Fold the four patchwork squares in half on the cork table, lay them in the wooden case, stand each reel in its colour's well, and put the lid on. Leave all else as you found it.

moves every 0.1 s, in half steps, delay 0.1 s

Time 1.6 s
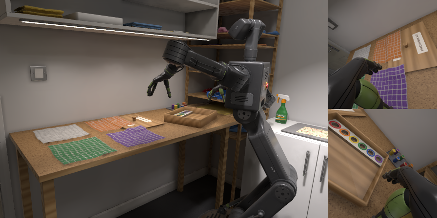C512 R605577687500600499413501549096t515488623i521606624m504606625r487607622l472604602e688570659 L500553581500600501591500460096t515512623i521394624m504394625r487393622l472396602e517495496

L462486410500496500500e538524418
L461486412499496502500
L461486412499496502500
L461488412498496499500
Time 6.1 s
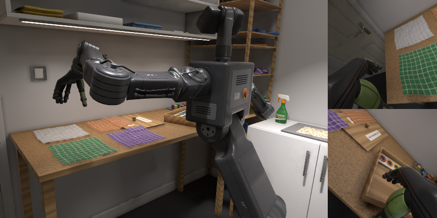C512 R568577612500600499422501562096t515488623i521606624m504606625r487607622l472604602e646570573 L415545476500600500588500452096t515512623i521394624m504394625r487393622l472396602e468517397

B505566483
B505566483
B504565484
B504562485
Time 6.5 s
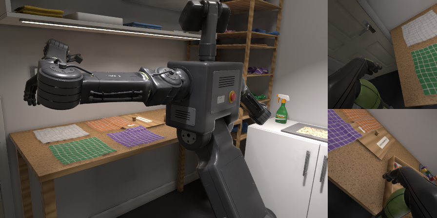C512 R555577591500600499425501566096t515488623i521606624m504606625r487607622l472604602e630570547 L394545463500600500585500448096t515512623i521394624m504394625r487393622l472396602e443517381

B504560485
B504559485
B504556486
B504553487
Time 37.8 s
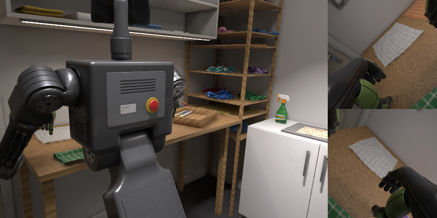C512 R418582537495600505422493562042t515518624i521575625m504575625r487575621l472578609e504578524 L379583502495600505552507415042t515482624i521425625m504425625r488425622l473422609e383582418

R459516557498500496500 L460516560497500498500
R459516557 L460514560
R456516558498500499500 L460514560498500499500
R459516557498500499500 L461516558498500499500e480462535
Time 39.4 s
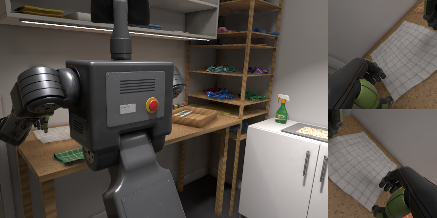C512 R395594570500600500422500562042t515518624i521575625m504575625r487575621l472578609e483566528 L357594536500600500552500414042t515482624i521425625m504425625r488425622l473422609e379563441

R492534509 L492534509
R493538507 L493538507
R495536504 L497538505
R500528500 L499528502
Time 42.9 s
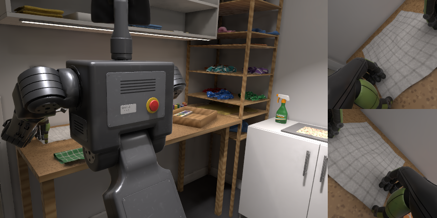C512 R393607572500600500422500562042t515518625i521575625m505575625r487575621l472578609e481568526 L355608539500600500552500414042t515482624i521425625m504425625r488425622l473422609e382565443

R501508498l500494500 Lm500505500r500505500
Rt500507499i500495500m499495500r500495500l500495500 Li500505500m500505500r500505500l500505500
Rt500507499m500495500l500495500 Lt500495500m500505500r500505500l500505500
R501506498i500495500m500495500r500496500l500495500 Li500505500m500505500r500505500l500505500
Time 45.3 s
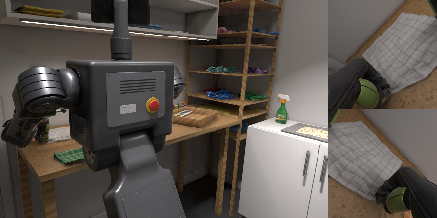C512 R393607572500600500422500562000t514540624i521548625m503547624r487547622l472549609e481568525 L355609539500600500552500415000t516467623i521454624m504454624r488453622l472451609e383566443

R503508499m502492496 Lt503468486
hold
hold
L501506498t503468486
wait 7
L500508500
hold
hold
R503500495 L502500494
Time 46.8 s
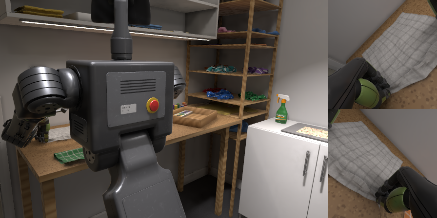C512 R393607572500600500422499562000t514540624i521548625m503546625r487547622l472549609e481568525 L355609539500600500552500415000t516467623i521454624m504454624r488453622l472451609e383566443

R504490490498502499500 L502490489
R505478484 L502478482t503468485
R505468477 L503468476
R503468469 L503468469
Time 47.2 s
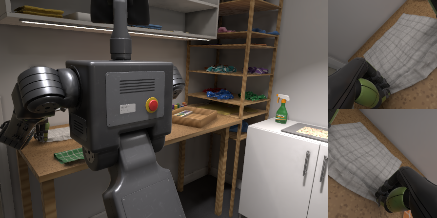C512 R393605570500600500422500563000t514541624i521549625m503546625r487547622l472549609e482569526 L355606537500600500552500415000t516466623i521453624m503454624r488453622l472451609e381567441

R500474467 L502472466500502500500
R498480466 L498478466
R496482465 L495480466
R496484465 L496482465
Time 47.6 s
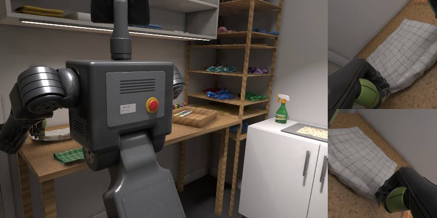C512 R393600563500600500422500563000t514541624i521549625m503546625r487547622l472549609e483570525 L355601529500600500551500414000t516466623i521453624m503454624r488453622l472451609e378568435

R496482465 L497482463
R499482464 L500484462
R502482463 L502482463
R504482464 L504482464
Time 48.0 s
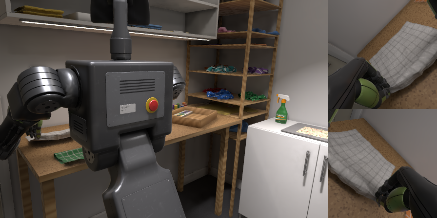C512 R392596555500600500422500563000t514541624i521549625m503546625r487547622l472549609e483571524 L354597522500600500552500414000t516466623i521453624m503454624r488453622l472451609e376570429

R507482467 L505484465
R511484467 L510484466
R516484467 L514482466
R518482468 L519482467
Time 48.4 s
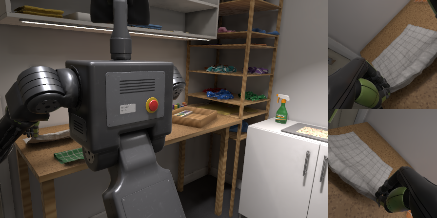C512 R394593548500600500422500563000t514541624i521549625m503546625r487547622l472549609e483573522 L356594514500600500551500414000t516466623i521453624m503454624r488453622l472451609e374572422

R519484470 L520484468
R521484471 L522484469
R520484472 L520484472
R515486476 L515488476
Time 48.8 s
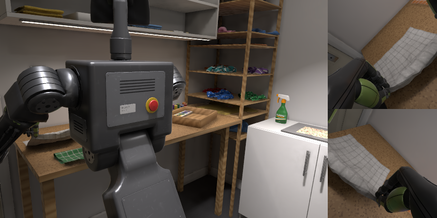C512 R398590541500600500422500563000t514541624i521549625m503546625r487547622l472549609e486575521 L360590507500600500552500414000t516466623i521453624m503454624r488453622l472451609e373573417

R511492483 L511492483
R507496493 L507494493
L504496498
hold
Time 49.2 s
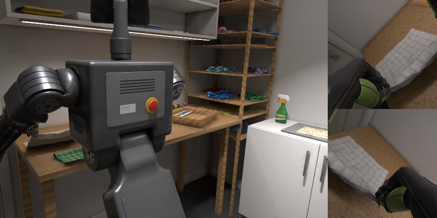C512 R400589538500600500422500563000t514541624i521549625m503546625r487547622l472549609e487576521 L361589505500600500552500414000t516466623i521453624m503454624r488453622l472451609e373574415

hold
R501496498
hold
R499498502 L499498502
R493500507 L493500507
R487500513498500499500 L487500513498500499500
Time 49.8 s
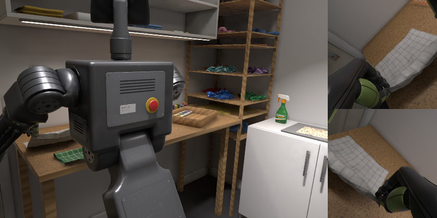C512 R399589539500600500422500563000t514541624i521549625m503546625r487547622l472549609e486576521 L361589505500600500552500414000t516466623i521453624m503454624r488453622l472451609e373574415

R481502519 L482502517
R479504522498500499500 L480504520498500499500
R477502521498500499500 L480502520498500499500
R479502522498500499500 L480502520498498499500
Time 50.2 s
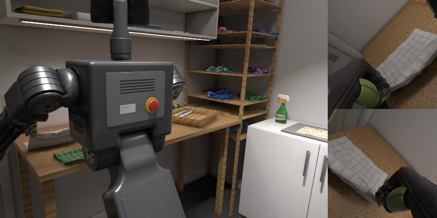C512 R395590543502600498422503563000t514541624i521549625m503546625r487547622l472549609e483573522 L357590509501600498551498414000t516466623i521453624m503454624r488453622l472451609e372572419

R479504522498500499500 L480504520498498499500
R478506519 L480504520498500499500
R477506521498500499500 L480506520498500499500
R480510520 L480510520499500497500
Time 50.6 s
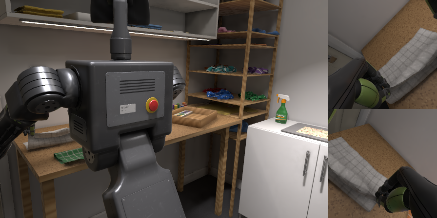C512 R389591548503600497422504563000t514541624i521549625m503546625r487547622l472549609e478570522 L352592514503600497552496415000t516466623i521453624m503454624r488453622l472451609e372570424

R480512520498500499500 L481512519499500497500
R483514520 L482512517498500499500
R484516518 L484516518498500499500
R482518517498500499500 L485518516498500499500
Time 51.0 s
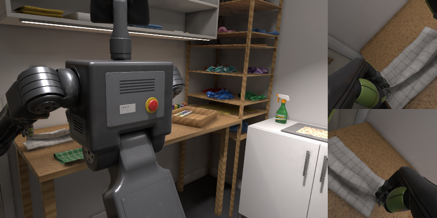C512 R384594553504600495422506563000t514541624i521549625m503546625r487547622l472549609e473567522 L347595518505600495552493415000t516466623i521453624m503454624r488453622l472451609e372567428

R485518516 L486518515
R485518516498500499500 L485518516498500499500
R485520516 L485518516
R482520517498500499500 L485518516498500499500
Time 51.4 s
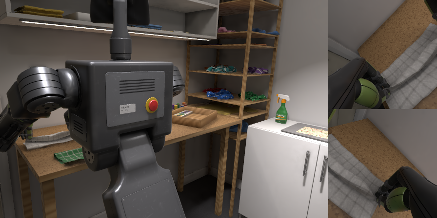C512 R381599557506600493422509562000t514541624i521549625m503546625r487547622l472549609e469564521 L343600522506600493551491415000t516466623i521453624m503454624r488453622l472451609e373565432

R483520515 L486520515
R487516513 L487514513
R492512509500500500500 L492510509500498500500
R497506505 L497504505
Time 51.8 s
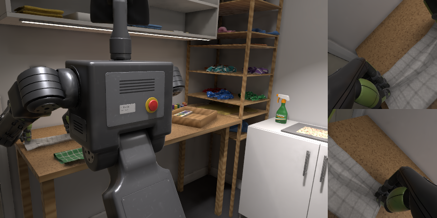C512 R377604561507600492422510562000t514542624i521549625m503546625r487547622l472549609e464559520 L340604526507599492551490415000t516466623i521453624m503454624r488453622l472451609e375563437

L500500500500500500500
hold
hold
R503498499
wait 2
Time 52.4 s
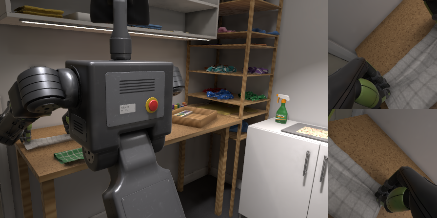C512 R376604561507599492422510562000t514542624i521549625m503546625r487547622l472549609e463558520 L340605526507599492552490415000t516466623i521453624m503454624r488453622l472451609e375562438

Rt506532483i497480490 Lt503469487r500499500
Rt504520490i499490495m501500498r500507501l499506501 Lt502478492i499508496m501499499r499493501l499494501
R501496498t502496499i500510500m500516501r499516501l498516502 Lt500499499i500488501m500486501r499482501l498483502
Rt501478501i500522501m501525501r499523501l499523501 Lt499515501i500476501m500475502r499474500l500477501
Rt501474502i500525500m500525501r500522500l501522499 Lt499519502i500476501m500474501l502478499
Rt501477501i499520499m501516500r501513499 Lt499517502i500482500r501489499l502487498
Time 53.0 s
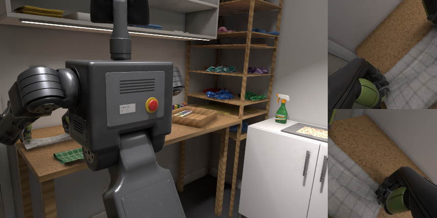C512 R376604561507600492422510562005t514538623i522557625m503559625r486561623l470563611e462558520 L340605526507599492552490415008t516465623i521444625m504442625r487438623l470436611e375562438

Rt500491500i499509499r501507499l502507499 Li500491499m500492499r501494499l501493499
Rt500499500i499502500 Lt500501500
Rt500501500 Lr500498500l500499500
Rr500501500
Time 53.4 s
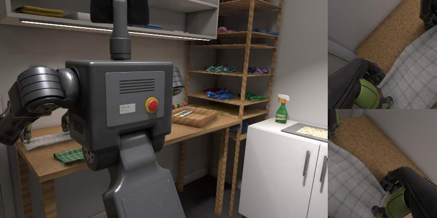C512 R376604561507600492422510562043t515517624i521576625m504575625r487575622l472577609e462558520 L340605526507599492552490415042t515482625i521425625m504424625r487425622l472422609e375562438

hold
Lm500501500
R503498499 L502498501
hold
R501496498
R501496498 L501496498
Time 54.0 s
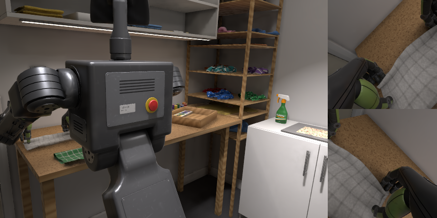C512 R376604562507599492422510562042t515519624i521575625m504575625r487576622l473578609e462558520 L339605527507599492552490415042t515482625i521424625m504425625r487424622l472422609e375562438

R501496498498500499500
L503496499
R503496499
hold
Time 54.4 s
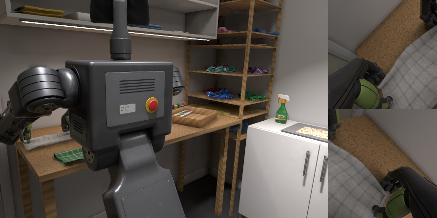C512 R376604562507599492422511562042t515519624i521575625m504575625r487576622l473578609e461557519 L339605527507599492552490415042t515482625i521424625m504425625r487424622l472422609e375561438

hold
hold
L501498498
hold
R504498500 L503496499
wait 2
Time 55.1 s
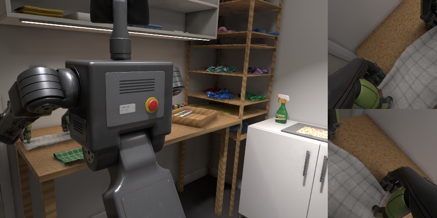C512 R376604562507599492422511562042t515519624i521575625m504575625r487576622l473578609e461557519 L339605527507599492552490415042t515482625i521424625m504425625r487424622l472422609e375561439

R504496498
hold
R499494502502500501500 L499494502
R495490508505500503500 L492490509501500503500
R490480512506500506500 L488480516504500505500
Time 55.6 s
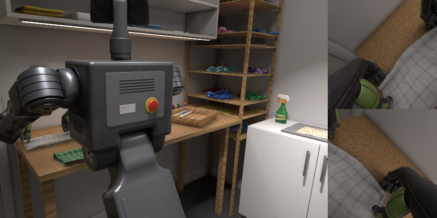C512 R375604563507600493422510562042t515518624i521575625m504575625r487576622l473578609e461556520 L339604527507599492552490415042t515482625i521424625m504425625r487424622l472422609e375561439

R487468513507500507500 L487470518507500507500
R493458507507500507500 L492460509507500507500
R507452497507500507500 L503454499507500507500
R521452490506500506500 L513452491506500506500
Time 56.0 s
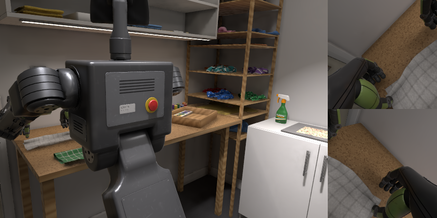C512 R373597565502600498422503563042t515518624i521575625m504575625r487576622l473578609e461554520 L336598531502600497552496415042t515482625i521424625m504425625r487424622l472422609e375558441

R528458482 L523456486503500502500
R533462481502500501500e528512515 L527460484502500501500
R535466482 L531466481
R535468482 L532466483e491500487
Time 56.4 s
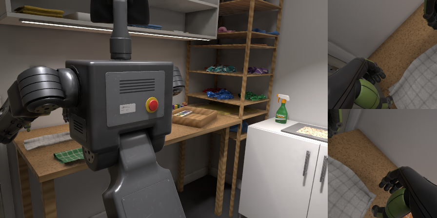C512 R378588562499600501422499563042t515518624i521575625m504575625r487576622l473578609e468559523 L340589528500600500552500415042t515482625i521424625m504425625r487424622l472422609e373560437

R536468480 L533468481
R534470484 L530470483
R525478487 L523478486
R515488491 L514486492
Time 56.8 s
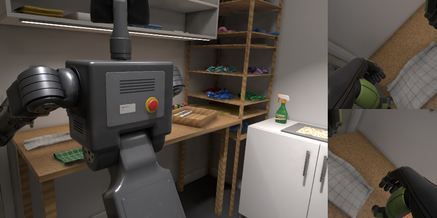C512 R385582558499600501422499563042t515518624i521575625m504575625r487576622l473578609e474562526 L346582525499600500552500415042t515482625i521424625m504425625r487424622l472422609e371561434

L507494497
hold
hold
hold
